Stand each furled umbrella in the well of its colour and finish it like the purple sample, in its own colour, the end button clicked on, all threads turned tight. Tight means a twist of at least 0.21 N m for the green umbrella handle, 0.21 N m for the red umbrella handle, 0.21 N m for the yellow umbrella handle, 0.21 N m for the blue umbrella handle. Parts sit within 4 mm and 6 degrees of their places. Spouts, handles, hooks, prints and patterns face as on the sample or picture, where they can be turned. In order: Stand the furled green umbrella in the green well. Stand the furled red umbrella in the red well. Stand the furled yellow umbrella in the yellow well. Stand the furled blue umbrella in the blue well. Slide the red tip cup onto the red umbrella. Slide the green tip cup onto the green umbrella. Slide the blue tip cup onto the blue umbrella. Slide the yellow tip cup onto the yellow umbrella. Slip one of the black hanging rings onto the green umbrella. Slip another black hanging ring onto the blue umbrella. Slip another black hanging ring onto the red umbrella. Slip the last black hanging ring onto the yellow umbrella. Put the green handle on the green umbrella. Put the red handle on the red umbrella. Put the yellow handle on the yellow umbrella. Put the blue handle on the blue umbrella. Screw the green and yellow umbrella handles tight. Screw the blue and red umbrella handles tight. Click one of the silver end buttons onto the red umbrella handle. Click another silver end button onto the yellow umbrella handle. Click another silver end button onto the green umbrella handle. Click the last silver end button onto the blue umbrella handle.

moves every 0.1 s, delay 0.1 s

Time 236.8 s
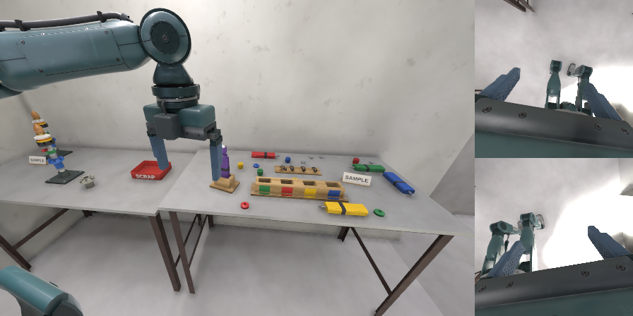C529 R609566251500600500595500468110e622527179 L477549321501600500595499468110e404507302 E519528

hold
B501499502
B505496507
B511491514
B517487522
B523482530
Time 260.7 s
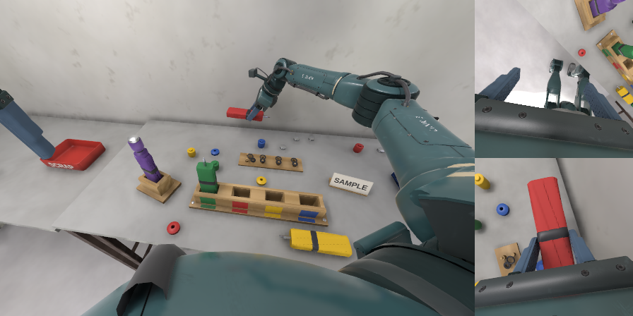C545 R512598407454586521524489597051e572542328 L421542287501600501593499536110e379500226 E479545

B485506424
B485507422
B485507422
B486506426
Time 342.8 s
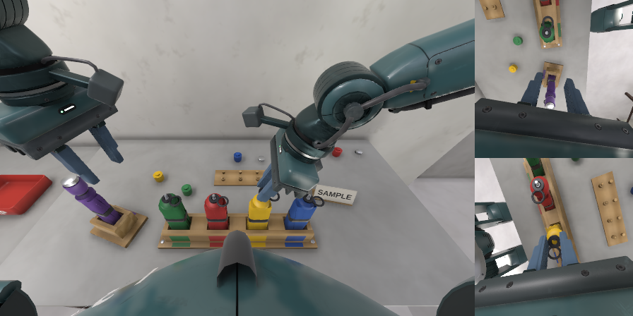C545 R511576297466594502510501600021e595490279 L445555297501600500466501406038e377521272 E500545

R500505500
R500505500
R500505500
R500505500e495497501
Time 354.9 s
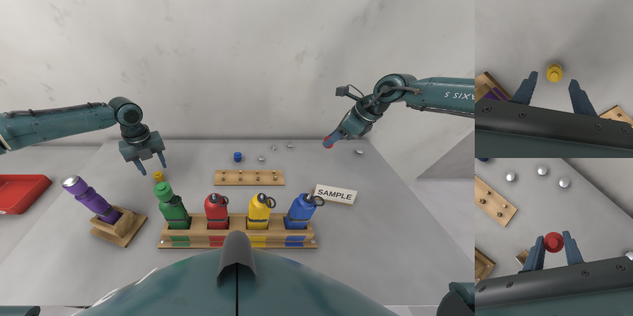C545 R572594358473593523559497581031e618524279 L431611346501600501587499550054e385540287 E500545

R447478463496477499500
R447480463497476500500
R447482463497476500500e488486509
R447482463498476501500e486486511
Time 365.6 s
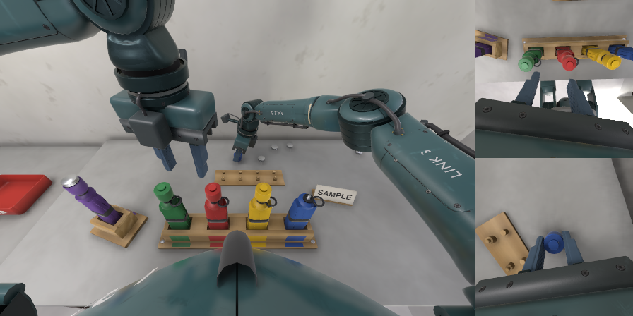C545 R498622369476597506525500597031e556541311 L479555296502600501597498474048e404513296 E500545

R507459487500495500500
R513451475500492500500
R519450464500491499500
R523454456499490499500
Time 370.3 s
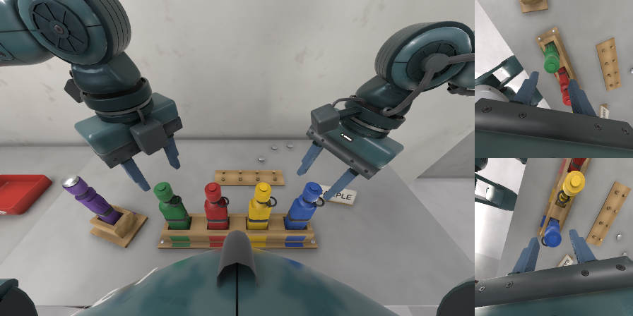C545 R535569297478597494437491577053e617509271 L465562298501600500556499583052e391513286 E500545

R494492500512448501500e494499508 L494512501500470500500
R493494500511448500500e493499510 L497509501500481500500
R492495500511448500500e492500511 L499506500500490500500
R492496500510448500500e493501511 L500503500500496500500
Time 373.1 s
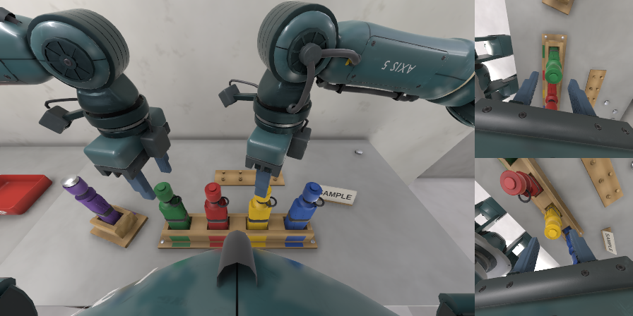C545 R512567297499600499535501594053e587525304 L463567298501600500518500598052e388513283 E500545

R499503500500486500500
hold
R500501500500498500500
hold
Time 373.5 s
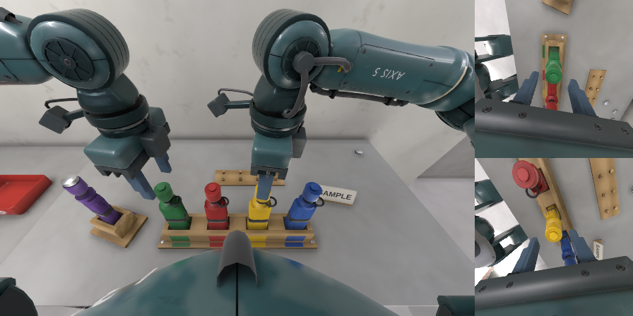C545 R511568297499600499518501598053e586527305 L463567298501600500518500598052e388513283 E500545

R500500500
R500501500 L500501500
R500505499 L500506499
R500512499500500500496 L500512499500500500496
R500517500 L500517500
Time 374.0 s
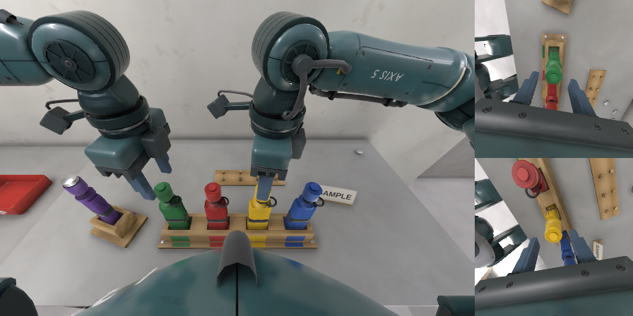C545 R511569297499600499518501598053e585528305 L463568298501600500518500598052e388513283 E500545

R500519500500500500494 L500519500499499500494
R500515500 L500515500
R500509500500500500483 L500509500500500500484
L500504500
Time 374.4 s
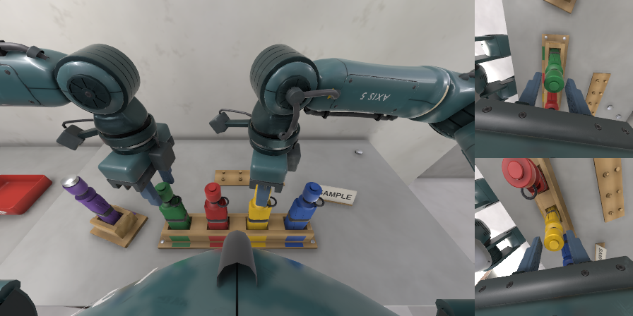C545 R511576297499600499518501598043e586532305 L463575298501600499517501598042e388516285 E500545

hold
hold
R500500500500503500500 L500501500500502500500
R500500500500514500500e501495499 L500501500500514500500
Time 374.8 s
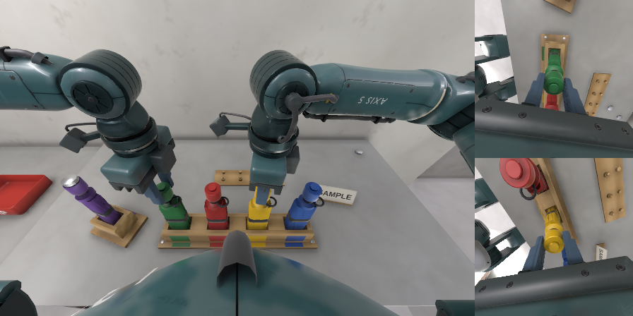C545 R511577297499600499518501598031e586532305 L463576298501600500518500598031e388516285 E500545

R501500500500528500500 L500501500500528500500
R501500500500544500500 L500501500500544500500
R501500500500555500500 L500501500500555500500e499506502
R500501500500559500500 L500501500500560500500
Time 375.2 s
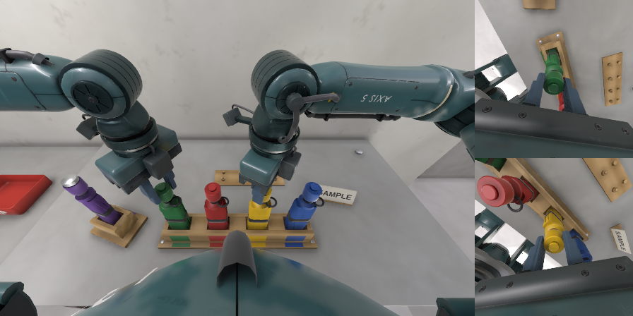C545 R512577297499600499560501580031e587530305 L463576298501600500559500580031e388518286 E500545

R500501500500562500500e501487497 L500501500500563500500
R500500500499562500500 L500501501500563500500
R500500500499561500500 L500501501500562500500e498507502
R500501499499562500500 L500501500500563500500
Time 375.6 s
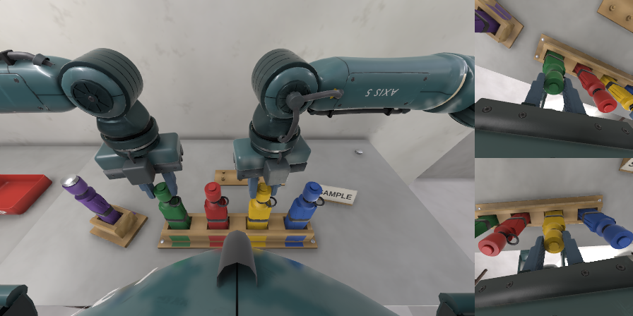C545 R512577297499600499600501506031e587525304 L463576298501600500600499506031e388521287 E500545

R500501499500563500500 L500501500500563499500
R500501499500561500500 L500501500500561499500
R500501499499561500500 L500501500500562500500e500507502
R500501499499562500500 L501501500500562500500
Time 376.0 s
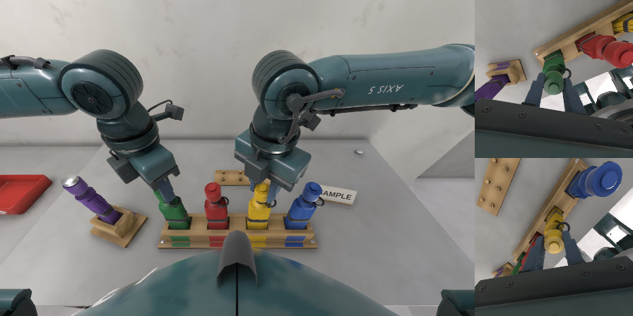C545 R512577297499600500568500427031e587522303 L463576298501600500568500427031e388525288 E500545

R500501499500562500500e500487496 L500501500500563500500
R499501499500561500500 L500501500500562500500
R499501500500562500500 L500501500500562500500e499506501
R499501500499562500500 L500501500500561500500
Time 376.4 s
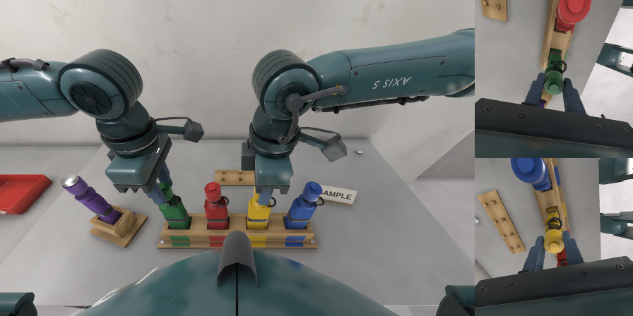C545 R512577297500600500487500401031e587517301 L463576298501600501486501401031e388527289 E500545

R500501500500561501500 L500501500500561500500
R500501500500562501500e499485494 L500501500500563500500
R499501500500561500500 L500501500500562500500
R499500500500562500500 L499501500500561500500e500504500
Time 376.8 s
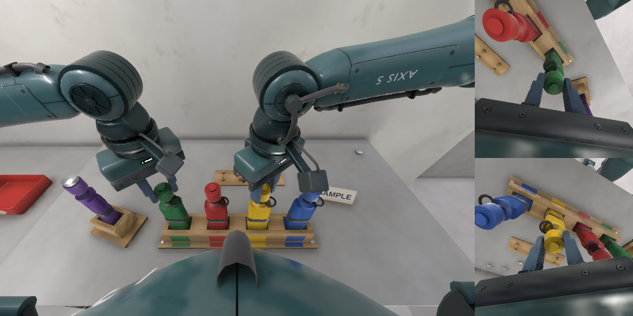C545 R512577297500600500410499457031e586510299 L463576298501600500410502457031e388531290 E500545

R500500500500562500500 L499501500500561500500
R500500500500562500500 L499501500500562500500
R500500500500562500500 L499501500500563500500
R500500501500562500500e495483492 L499501500500562500500
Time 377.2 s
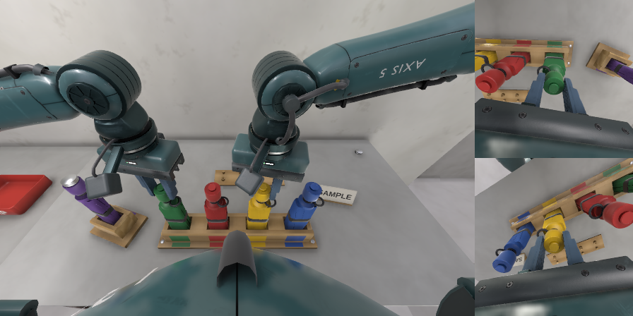C545 R512577297500600500405500531031e586506297 L463576298502600500405502531031e388533290 E500545

R500500501500560500500 L500501500500560501500e500504502
R500500500500550500500 L500501500500551501500
R500500500500539500500 L500501500500540500500
R500500500500523500500 L499501500500522500500
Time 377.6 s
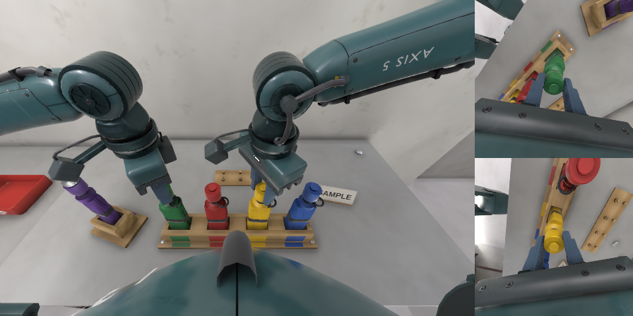C545 R512578297500600499454500589031e584499294 L463576298502600500455501589031e389535290 E500545

L500501500500508500500
L500501500
hold
R500500500500498500511 L500501500500497500510
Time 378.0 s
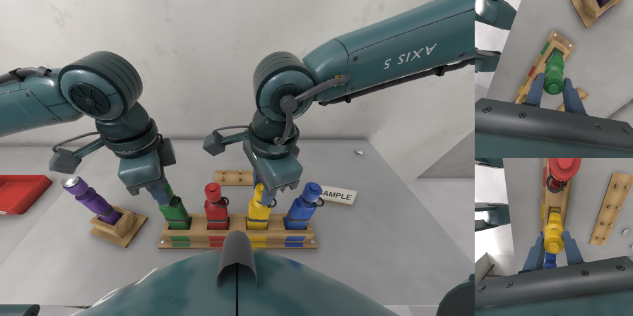C545 R512578297500600499467500594031e583498293 L463576298502600500467501594031e389536290 E500545

R500500500499486500500 L499501500500486501500
R500500500499472500500 L499501500500472501500
R500501500500456500500 L500500500500456501500
R501501500500445500500 L500500500501445500500e499492498
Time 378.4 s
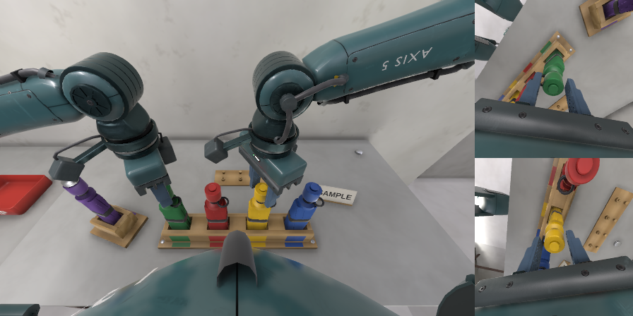C545 R512578297500600499435501576042e584501295 L463577298501600499435501576041e389536290 E500545

R501500500500440500500 L501499500501440500500
R500500501500438500500e503513506 L500500500500438500500
R500500500500439500500 L501500500500439500500
R500500500500438500500 L500500500500438500500e499492498
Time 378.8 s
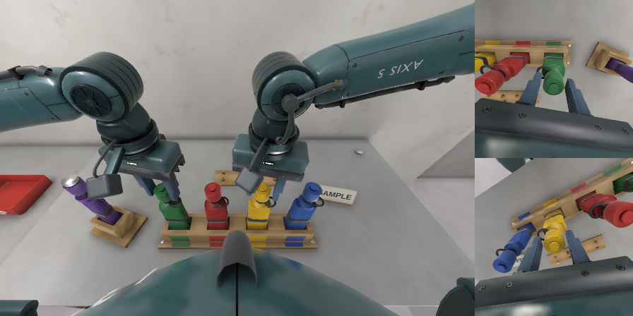C545 R512578297500600499401500511042e586506297 L463576298501600500401501511041e388533290 E500545

R500500500500438500500 L501500500500438500500
R500500500500439500500 L500500500500439500500
R500500500500439500500e502512504 L500500501500438500500e499493498
R501500500500438500500 L500500501500438500500
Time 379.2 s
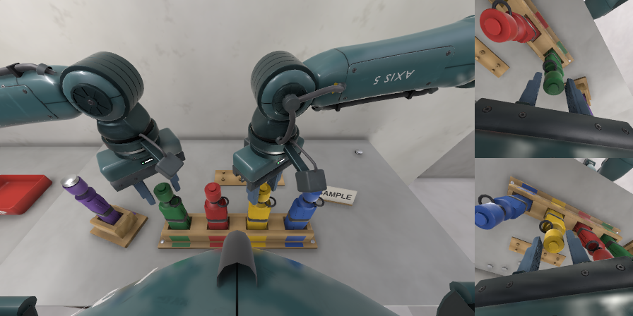C545 R512577297500600499428499430042e586512300 L463576298501600500428501431041e388531289 E500545

R501500500500438500500 L500500500500438500500
R500501500500438500500 L500500500500438500500e499493498
R499501500500438500500 L500500500500438500500
R500500500500438500500e501510503 L500500500500438500500
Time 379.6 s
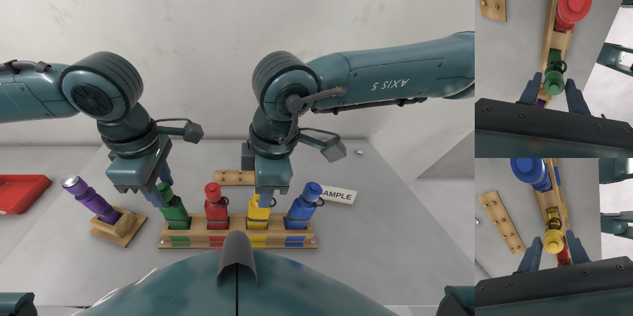C545 R512577297500600500518500402042e587519302 L463576298501600500518500402041e388527288 E500545

R500500500499438500500 L500500500500438500500
R500500501499439500500 L500500500500438500500e499491497
R499500501500438500500 L500500500500438500500
R500500500500439500500e500508502 L500500501500439500500
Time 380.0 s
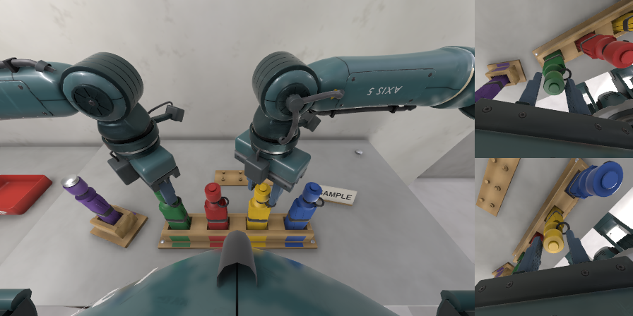C545 R512577297499600499582500442042e588522303 L463576298501600500582499443041e388525288 E500545

R500500499500438500500 L500500500500438499500
R500500500500438500500 L499500500500438499500e499490495
R500500500500439500500 L499500500500439500500
R500500500500438500500 L500500500500438500500
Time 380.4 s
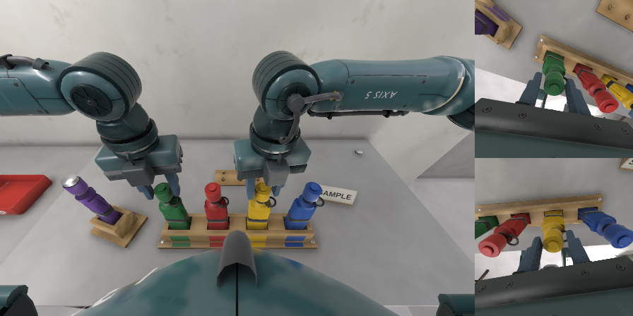C545 R512577297499600499596501526042e587526304 L463576298501600500596498527041e388521286 E500545

R500500500500439500500e498509502 L500500500500439500500
R499501500500440500500 L500500500500440500500
R499500500500449500500 L500500500500450500500
R500500500500464500484 L500500500500464500485e501493498
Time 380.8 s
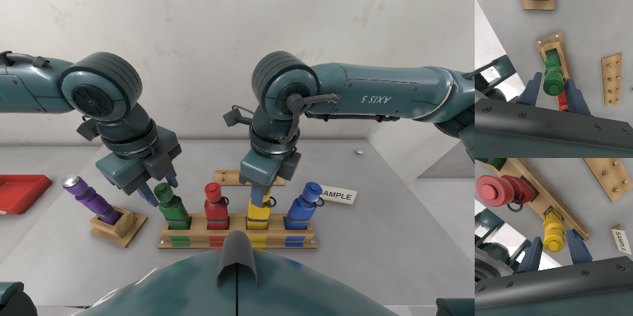C545 R511577297499600499544501590042e587531305 L463576298501600500543499590041e388518286 E500545

R500500500500492500500 L500500500500492500500
R500500500500520500500e501495499 L500500499500520500500
R500500500500542500500 L500500500500542500500
R501500500500555500500 L500500500500555500500
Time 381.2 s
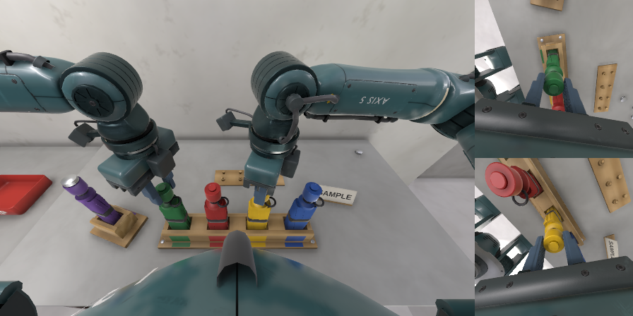C545 R511577297499600499543502590031e586532305 L463576298501600501543499590031e388517285 E500545

R501500500500560500500e502488497 L500500500499560500500
R501500500500562500500 L500500500499562500500
R500500500500561500500 L500500500500561500500e501506502
R500500500500562499500 L500500499500562500500
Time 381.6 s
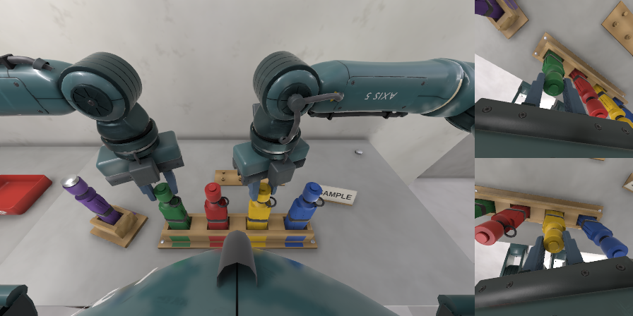C545 R512577297498600499596502527031e588527304 L463576299502600500596498527031e388521286 E500545

R500500500500562499500 L500500499500562500500
R501500500500562500500 L500500500500562500500
R501500500500561500500e501488497 L500500500500561501500e502505503
R500500499500562500500 L501500500500562501500
